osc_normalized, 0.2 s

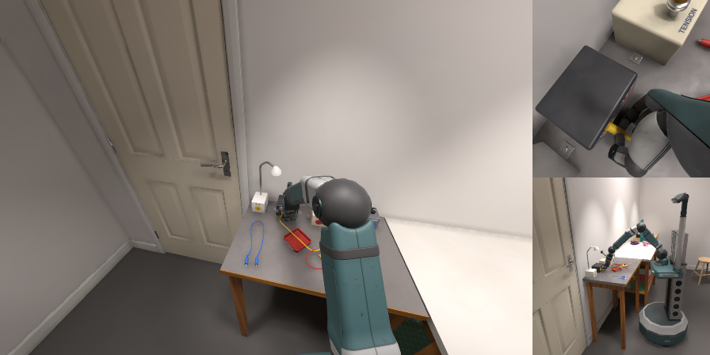R 666 59 22, 51 56 -65, -10 -71 -69, 0, tips 17 35 106, 18 57 109, 6 45 62. Base. Camera 28 168 664, 84 -5 -54, -6 -100 0

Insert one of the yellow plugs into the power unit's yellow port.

[-0.008, -0.007, 0.007, 0.000, 0.000, 0.000, 0.90, -0.001, -0.045, 0.010, -0.007, 0.045, 0.011, 0.000, 0.000, 0.000, 0.000, 0.000, 0.000]
